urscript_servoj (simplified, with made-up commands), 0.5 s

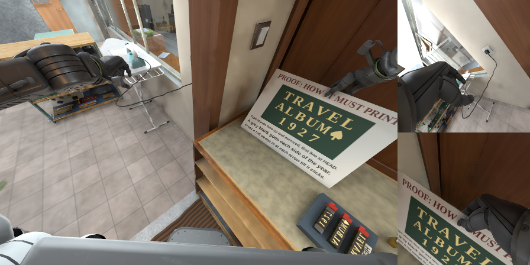R joints 130 71 -122 86 90 -66 62, 565 -441 263, 11 39 -91, 77 -62 -17, 0, tips 13 35 104, 17 45 106, 4 43 105, -11 40 101, -23 41 91. L joints 123 72 -108 126 48 -60 68, 544 261 309, 47 -1 -88, -88 0 -47, 18, tips 12 -17 104, 12 -61 106, 6 -36 63, -8 -34 56, -17 -33 50. Torso joints 730. Base. Camera 131 3 536, 65 3 -76, 5 -100 0
right: servoj([2.2654, 1.2435, -2.1226, 1.5088, 1.5767, -1.1435, 1.0817])
right: rq_move(255)
right: set_thumb([0.013, 0.035, 0.104])
right: set_index([0.017, 0.045, 0.106])
right: set_middle([0.004, 0.043, 0.105])
right: set_ring([-0.011, 0.040, 0.101])
right: set_little([-0.023, 0.041, 0.091])
left: servoj([2.1400, 1.2485, -1.8844, 2.2035, 0.8410, -1.0404, 1.1898])
left: rq_move(197)
left: set_thumb([0.012, -0.017, 0.104])
left: set_index([0.012, -0.061, 0.106])
left: set_middle([0.006, -0.036, 0.063])
left: set_ring([-0.008, -0.034, 0.056])
left: set_little([-0.017, -0.033, 0.050])
set_torso([0.730])
set_base([0.000, 0.000, 0.0000])

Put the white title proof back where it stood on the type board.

right: servoj([2.2657, 1.2488, -2.1252, 1.5212, 1.5680, -1.1447, 1.0901])
right: rq_move(246)
right: set_thumb([0.012, 0.032, 0.103])
right: set_index([0.017, 0.049, 0.105])
right: set_middle([0.002, 0.046, 0.104])
right: set_ring([-0.011, 0.044, 0.102])
right: set_little([-0.023, 0.044, 0.091])
left: set_index([0.012, -0.061, 0.105])
